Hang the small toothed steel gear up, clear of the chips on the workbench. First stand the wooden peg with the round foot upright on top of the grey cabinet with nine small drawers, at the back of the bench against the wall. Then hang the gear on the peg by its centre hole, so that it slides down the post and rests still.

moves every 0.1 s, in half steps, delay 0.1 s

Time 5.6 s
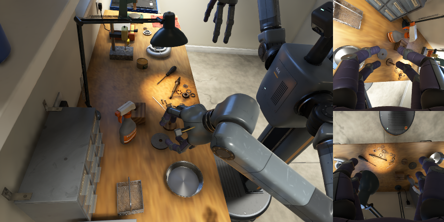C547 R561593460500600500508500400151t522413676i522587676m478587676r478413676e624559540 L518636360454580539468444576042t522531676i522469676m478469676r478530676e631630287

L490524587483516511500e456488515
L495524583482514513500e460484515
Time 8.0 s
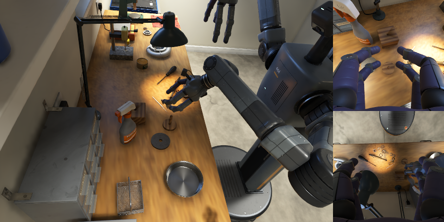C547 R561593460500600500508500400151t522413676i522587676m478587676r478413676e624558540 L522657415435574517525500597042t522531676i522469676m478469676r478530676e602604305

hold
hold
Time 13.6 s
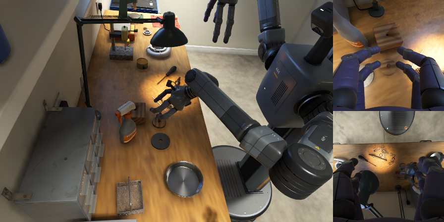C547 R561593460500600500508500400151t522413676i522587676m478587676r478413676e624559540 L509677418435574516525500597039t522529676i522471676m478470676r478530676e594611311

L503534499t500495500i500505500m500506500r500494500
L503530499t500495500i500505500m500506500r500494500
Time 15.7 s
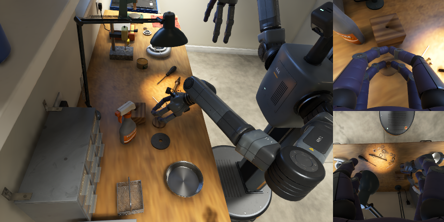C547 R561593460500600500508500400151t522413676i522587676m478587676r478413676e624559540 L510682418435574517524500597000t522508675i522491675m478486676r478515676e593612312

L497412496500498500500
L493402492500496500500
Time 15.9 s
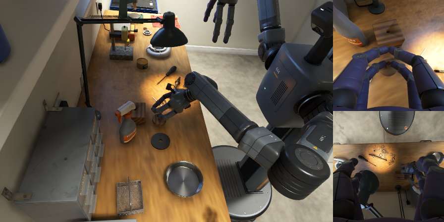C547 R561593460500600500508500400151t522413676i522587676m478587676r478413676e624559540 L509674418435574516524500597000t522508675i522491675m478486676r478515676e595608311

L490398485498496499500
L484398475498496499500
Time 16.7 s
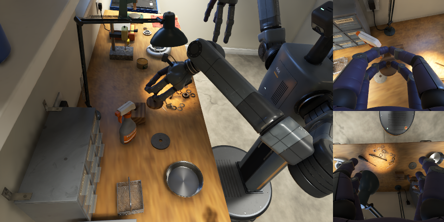C547 R561593460500600500508500400151t522413676i522587676m478587676r478413676e624559540 L499633401434575511516500599000t522508675i522491675m478486676r478515676e602598308

L453438430500494500500
L445446428500492500500
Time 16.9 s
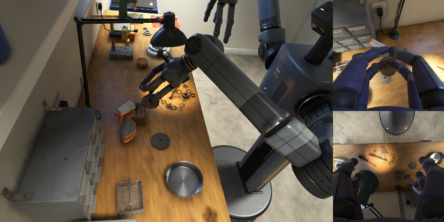C547 R561593460500600500508500400151t522413676i522587676m478587676r478413676e624559540 L494626394434575509513500599000t522508675i522491675m478486676r478515676e603598307

L439452427499492502500
L431462430499492502500
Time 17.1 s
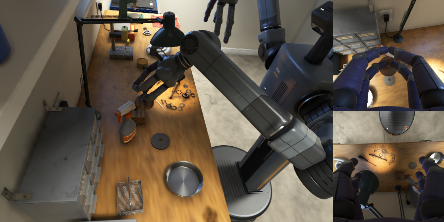C547 R561593460500600500508500400151t522413676i522587676m478587676r478413676e624559540 L488620385434575507510500599000t522508675i522491675m478486676r478515676e602598308

L424470435499490502500
L416480440499490502500
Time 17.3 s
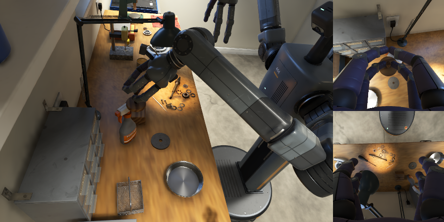C547 R561593460500600500508500400151t522413676i522587676m478587676r478413676e624558540 L480616378434575505507500600000t522508675i522491675m478486676r478515676e600597310

L412490444499490502500e472494532
L408502447501490503500e463496539
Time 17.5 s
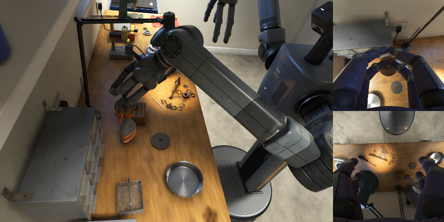C547 R561593460500600500508500400151t522413676i522587676m478587676r478413676e624558540 L470614371434575502504500600000t522508675i522491675m478486676r478515676e597597314

L405510452501492503500
L406518459499492502500
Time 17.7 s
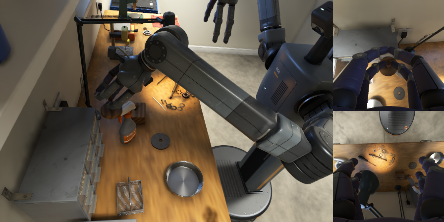C547 R561593460500600500508500400151t522413676i522587676m478587676r478413676e624558540 L460615365434575500500500600000t522508675i522491675m478486676r478515676e592597319

L410522466499492502500
L419520473499492502500
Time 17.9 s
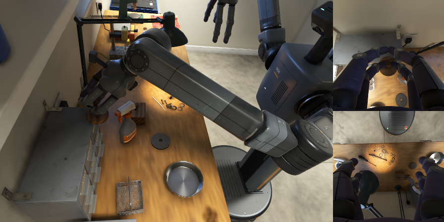C547 R561593460500600500508500400151t522413676i522587676m478587676r478413676e624558540 L450617360434575499498500600000t522508675i522491675m478486676r478515676e586598326

L434518479498494504500
L452512484498496504500
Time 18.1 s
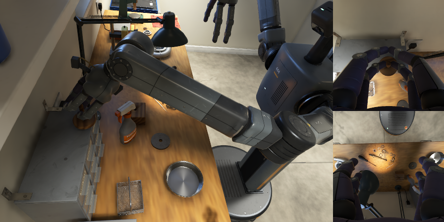C547 R561593460500600500508500400151t522413676i522587676m478587676r478413676e624558540 L441619357434575497495500600000t522508675i522491675m478486676r478515676e582599333

L468508488
L484504496499498502500
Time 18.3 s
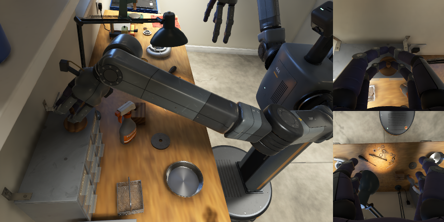C547 R561593460500600500508500400151t522413676i522587676m478587676r478413676e624558540 L437620356434575496494500600000t522508675i522491675m478486676r478515676e580600338

hold
hold
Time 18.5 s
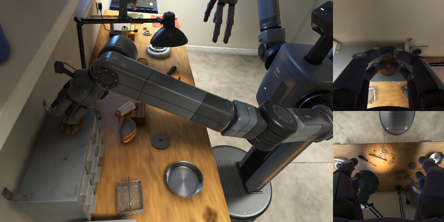C547 R561593460500600500508500400151t522413676i522587676m478587676r478413676e624558540 L435621355434575496494500600000t522508675i522491675m478486676r478515676e579600338

L500498500
hold
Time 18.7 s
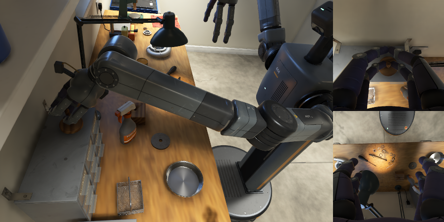C547 R561593460500600500508500400151t522413676i522587676m478587676r478413676e624558540 L435621355434575495493500600000t522508675i522491675m478486676r478515676e579600338

hold
L500506500
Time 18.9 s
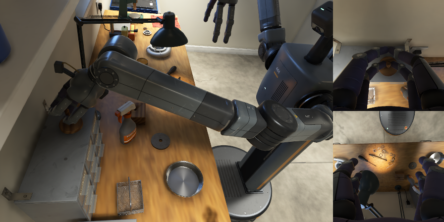C547 R561593460500600500508500400151t522413676i522587676m478587676r478413676e624558540 L435621355434575495493500600000t522508675i522491675m478486676r478515676e579600338

L501512498
L501514498
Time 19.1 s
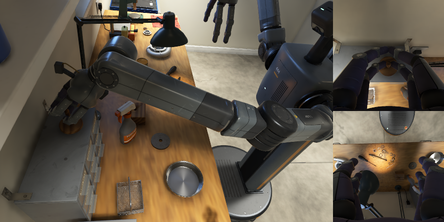C547 R561593460500600500508500400151t522413676i522587676m478587676r478413676e624558540 L435622355434575495493500600000t522508675i522491675m478486676r478515676e579601338

L501514498
L500514500
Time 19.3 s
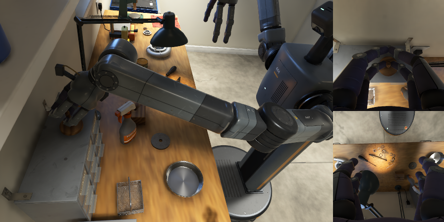C547 R561593460500600500508500400151t522413676i522587676m478587676r478413676e624558540 L435623355434575495493500600000t522508675i522491675m478486676r478515676e579601337

L499512502
L501506503
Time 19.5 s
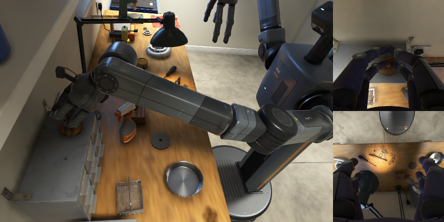C547 R561593460500600500508500400151t522413676i522587676m478587676r478413676e624558540 L435625355434575495493500600000t522508675i522491675m478486676r478515676e579602337

L502504501
hold
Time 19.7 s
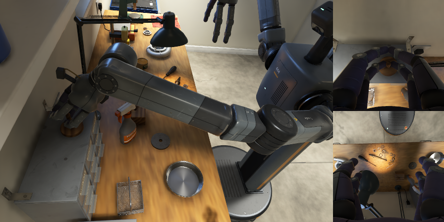C547 R561593460500600500508500400151t522413676i522587676m478587676r478413676e624558540 L435625355434575495493500600000t522508675i522491675m478486676r478514676e580602336

hold
hold
R503496504 L500500500t500499499i500502498m500505498r500495498
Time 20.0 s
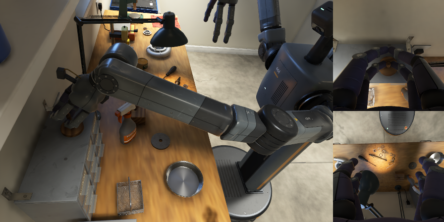C547 R561593460500600500508500400151t522413676i522587676m478587676r478413676e624558540 L435625355434575495493500600000t522508675i522491675m478486676r478514676e580602336

R506490506 Lt500509501i500493501m500496500r500504500
R510480512 Lt500525502i500474502m500478501r500521501
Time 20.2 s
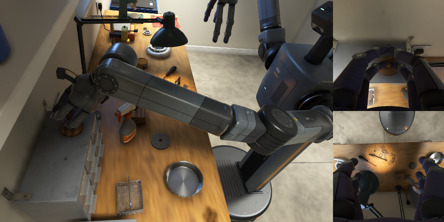C547 R561593461500600500508500400151t522413676i522587676m478587676r478413676e625558540 L435625355434575495493500600000t522508675i522491675m478486676r478515676e580602336

R516472517 Lt500538501i500464501m500467500r500529500
R520464522 L500498500t500529500i500468500m500471500r500529500
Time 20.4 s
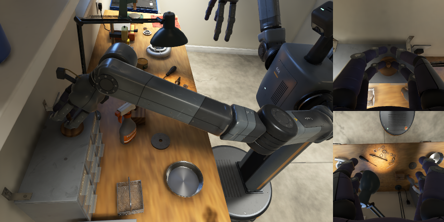C547 R562590462500600500508500400151t522413676i522587676m478587676r478413676e626559541 L435625355434575495493500600029t522525677i522477677m478475677r478526677e579602336

R524458526 L500494500t500517499i500481499m500483499
R525452529 L506478501r500508499
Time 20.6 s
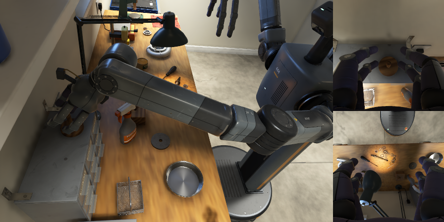C547 R565586465500600500508500400151t522413676i522587676m478587676r478413676e628559542 L435625355434575495493500600070t522545677i522456677m478456677r478544677e579602337

R526450532e513504509 L514462503
R530448534 L535450514
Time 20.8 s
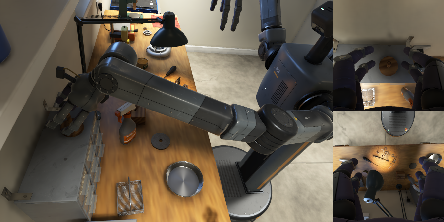C547 R567581468500600500508500400151t522413676i522587676m478587676r478413676e630559543 L436622355434575495493500600077t522548676i522452676m478452676r478548676e580600336

R528448533e539488496 L556450527
R528452528e569468476 L576468540
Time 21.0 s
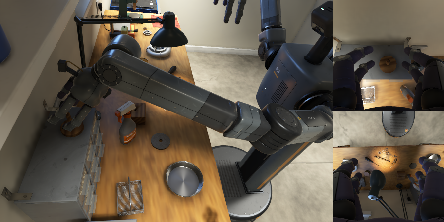C547 R570575472500600499508499400151t522413676i522587676m478587676r478413676e634558543 L440617357433574495493500600078t522549676i522452676m478452676r478548676e583597332

R528454524e584460461 L589492549500498500500
R523460521e580464456 L592510553
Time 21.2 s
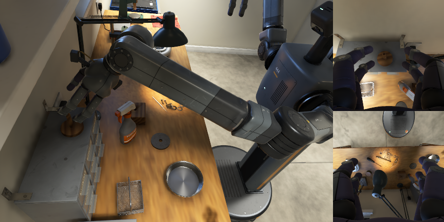C547 R573570475500600499508499400151t522413676i522587676m478587676r478413676e643554539 L449614362433574495493501600078t522549676i522452676m478452676r478548676e588596324

R517470520e568470457 L590520557501498498500
R508482515e544484473 L585526558
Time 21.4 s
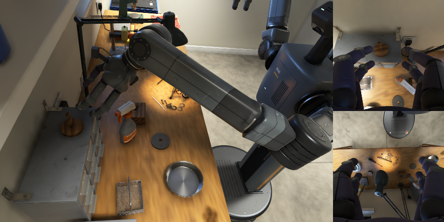C547 R576566477500600499508499400151t522413676i522587676m478587676r478413676e651551534 L460615368433574494492501600078t522549676i522452676m478452676r478548676e593595319

R504490509e519494490 L584528560
R502498505499500502500e507500499 L585528561501498498500
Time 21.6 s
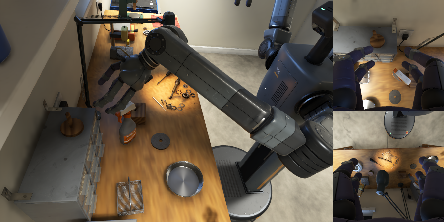C547 R577564479500600499508499400151t522413676i522587676m478587676r478413676e653550533 L469618375433574494492500600078t522549676i522452676m478452676r478548676e596595315

L586526559
L587528557e517490489
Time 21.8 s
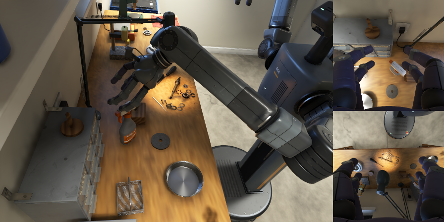C547 R577564479499600499508499400151t522413676i522587676m478587676r478413676e653550533 L478621381432573494491500600078t522549676i522452676m478452676r478548676e598595313

L585528561
L583530562501498498500
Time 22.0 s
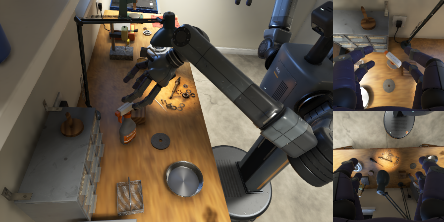C547 R577564479499600499508499400151t522413676i522587676m478587676r478413676e653550533 L488624388432573494491500600078t522549676i522452676m478452676r478548676e600593312

L578534566
L574538569
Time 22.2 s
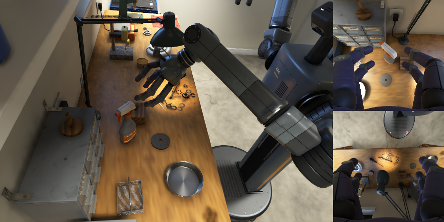C547 R577564479499600499508499400151t522413676i522587676m478587676r478413676e653550533 L497628394432573493490500599078t522549676i522452676m478452676r478548676e600593312

L571538571
L565542573499498497500
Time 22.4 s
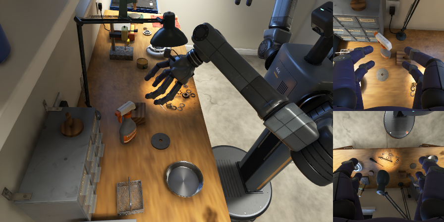C547 R577564479499600499508499400151t522413676i522587676m478587676r478413676e653550533 L505632402432573493490500599078t522549676i522452676m478452676r478548676e599592314

L561544577e471482541
L555548579
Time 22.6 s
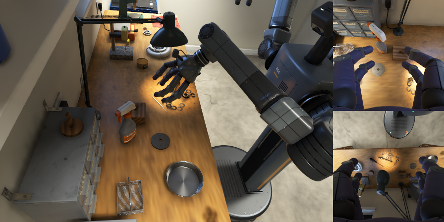C547 R577564479499600499508499400151t522413676i522587676m478587676r478413676e653550533 L512637410433574492489500599078t522549676i522452676m478452676r478548676e596590318

L551550579500500500500
L548554580500498500500
